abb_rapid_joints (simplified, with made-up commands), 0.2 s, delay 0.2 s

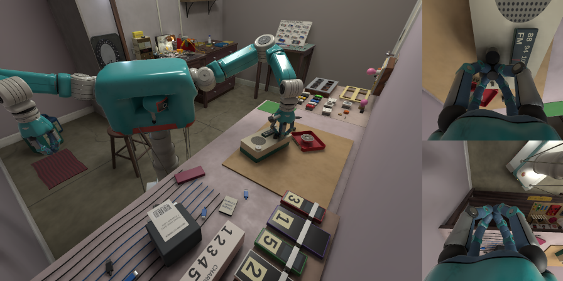R joints 105 90 -84 124 113 -88 -33, 367 -320 177, 0 1 -100, 3 100 1, 5, tips 0 -9 124, 9 0 124, 0 9 123, -9 0 123. L joints 46 117 -58 108 -70 70 -106, 327 568 81, 1 0 -100, -36 -93 -1, 12, tips 0 13 121, 13 0 120, 0 -12 121, -12 0 121. Torso joints 338. Base. Camera 984 138 598, -79 13 -60, 18 98 -2
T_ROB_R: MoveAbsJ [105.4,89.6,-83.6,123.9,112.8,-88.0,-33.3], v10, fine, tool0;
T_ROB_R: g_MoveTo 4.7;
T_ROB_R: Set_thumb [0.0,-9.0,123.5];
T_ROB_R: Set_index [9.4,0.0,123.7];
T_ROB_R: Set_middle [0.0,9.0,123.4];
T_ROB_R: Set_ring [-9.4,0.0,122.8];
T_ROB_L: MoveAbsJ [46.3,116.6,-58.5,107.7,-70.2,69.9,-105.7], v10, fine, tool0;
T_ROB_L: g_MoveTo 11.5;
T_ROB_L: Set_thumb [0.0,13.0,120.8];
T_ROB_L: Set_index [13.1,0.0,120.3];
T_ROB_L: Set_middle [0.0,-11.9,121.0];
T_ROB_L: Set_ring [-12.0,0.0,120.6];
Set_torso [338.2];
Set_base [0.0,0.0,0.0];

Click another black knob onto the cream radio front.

T_ROB_R: MoveAbsJ [105.6,89.7,-83.5,123.9,112.9,-88.2,-33.2], v20, fine, tool0;
T_ROB_R: g_MoveTo 4.1;
T_ROB_R: Set_thumb [0.0,-8.8,123.4];
T_ROB_R: Set_index [9.8,0.0,123.4];
T_ROB_R: Set_middle [0.0,9.2,122.7];
T_ROB_R: Set_ring [-9.1,0.0,122.6];
T_ROB_L: MoveAbsJ [46.5,117.1,-58.1,107.7,-69.4,71.1,-106.0], v20, fine, tool0;
T_ROB_L: g_MoveTo 0.0;
T_ROB_L: Set_thumb [0.0,-14.6,99.2];
T_ROB_L: Set_index [-23.4,2.0,88.1];
T_ROB_L: Set_middle [0.0,26.0,86.1];
T_ROB_L: Set_ring [24.8,0.0,86.9];
Set_base [-0.1,0.0,0.0];
